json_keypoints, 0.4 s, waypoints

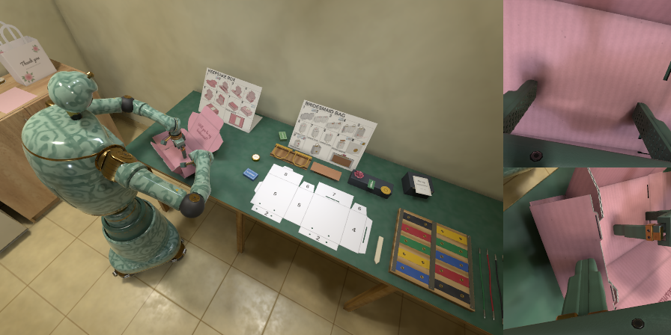R 396 -225 93, 11 62 -78, 14 77 63, 0. L 444 -28 15, 0 0 -100, 22 98 0, 106. Base. Camera -58 -972 1109, 49 38 -78, 65 -76 3
{"right": {"points": [383.1, -299.2, 186.7, 394.8, -232.8, 87.0, 397.7, -217.5, 99.5]}, "left": {"points": [443.9, -27.8, 134.8, 457.5, 33.6, 14.8, 429.7, -89.2, 14.8]}, "base": [0.0, 0.0, 0.000]}

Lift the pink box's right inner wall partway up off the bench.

{"right": {"points": [388.9, -269.2, 173.9, 404.9, -181.7, 92.8, 407.1, -169.7, 108.6]}, "left": {"points": [442.1, -25.1, 125.3, 456.1, 34.4, 4.4, 427.0, -88.0, 6.3]}, "base": [0.0, -0.1, 0.000]}
